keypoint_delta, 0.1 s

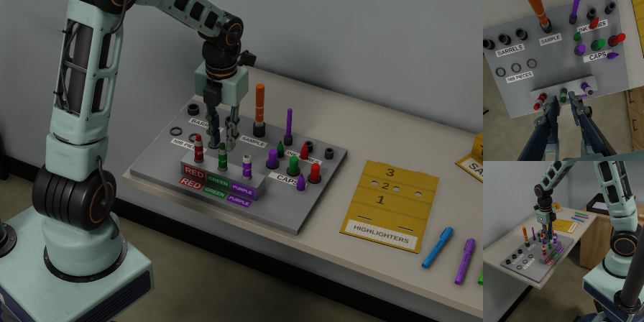R -34 1127 1304, 1 100 1, 89 0 -45, 25. Base. Camera 1270, 0 67 74, 100 0 0

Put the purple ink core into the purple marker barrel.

R500489500501501501501501501 B500500500
